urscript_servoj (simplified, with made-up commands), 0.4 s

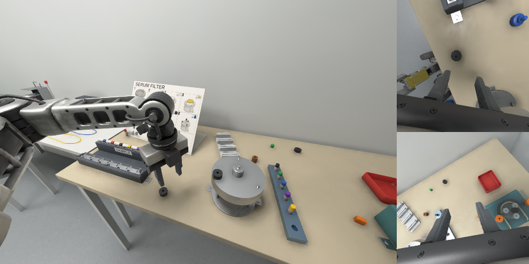R joints 126 63 -89 109 -93 97 61, 461 -312 315, 56 -12 -82, -29 -96 -5, 50. L joints 95 56 -88 126 -84 93 -50, 349 192 93, 0 -1 -100, 86 -51 0, 49. Torso joints 310. Base. Head 19 32. Camera 125 29 406, 81 27 -52, 32 -95 0
right: servoj([2.1987, 1.0987, -1.5484, 1.8960, -1.6300, 1.6992, 1.0622])
right: rq_move(139)
left: servoj([1.6592, 0.9745, -1.5304, 2.1975, -1.4630, 1.6270, -0.8746])
left: rq_move(143)
set_torso([0.310])
set_base([0.000, 0.000, 0.0000])
set_head([0.3256, 0.5512])

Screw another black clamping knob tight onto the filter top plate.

right: servoj([2.1990, 1.0982, -1.5485, 1.8951, -1.6300, 1.6996, 1.0617])
left: servoj([1.5814, 1.0792, -1.5899, 2.2338, -1.5718, 1.5624, -0.2561])
